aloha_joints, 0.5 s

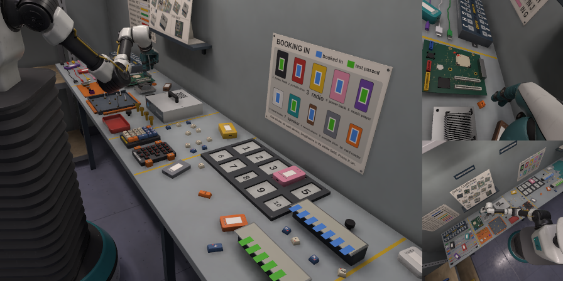R joints 22 30 92 26 -76 6, 543 -417 111, 0 0 -100, 100 -9 0, 96, tips 15 -10 123, 24 104 125, 7 105 125, -10 40 66, -22 39 60. Torso joints 376. Base. Camera -1096 -667 634, 87 -3 -49, -3 -100 1
[0.391, 0.520, 1.601, 0.452, -1.320, 0.100, 1.00, 0.015, -0.010, 0.123, 0.024, 0.104, 0.125, 0.007, 0.105, 0.125, -0.010, 0.040, 0.066, -0.022, 0.039, 0.060, 0.376, 0.000, 0.000, 0.000]

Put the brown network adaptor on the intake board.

[0.441, 0.512, 1.343, 0.407, -1.087, -0.009, 0.87, 0.015, -0.002, 0.124, 0.024, 0.097, 0.125, 0.007, 0.096, 0.125, -0.009, 0.040, 0.066, -0.021, 0.039, 0.060, 0.376, 0.000, 0.000, 0.000]
